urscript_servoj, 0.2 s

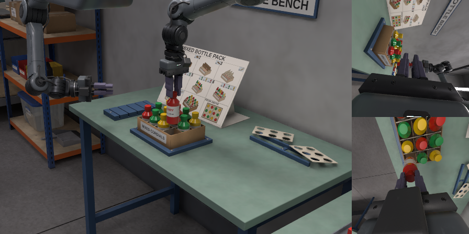R joints 77 17 -114 114 -70 -23 96, 292 -56 220, 0 0 -100, 100 0 0, 25. L joints -6 49 -97 80 81 31 -37, 200 236 170, 82 -57 0, 0 0 100, 14. Torso joints 669. Base. Camera -601 -1205 704, 58 73 -37, 79 -61 3
servoj([1.3379, 0.2914, -1.9847, 1.9968, -1.2160, -0.3965, 1.6807]) # right
rq_move(187) # right
servoj([-0.0965, 0.8617, -1.6859, 1.3955, 1.4147, 0.5424, -0.6388]) # left
rq_move(218) # left
set_torso([0.669])
set_base([0.000, 0.000, 0.0000])

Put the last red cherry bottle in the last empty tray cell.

servoj([1.3277, 0.2908, -1.9902, 1.9860, -1.2055, -0.4074, 1.6693]) # right
rq_move(214) # right
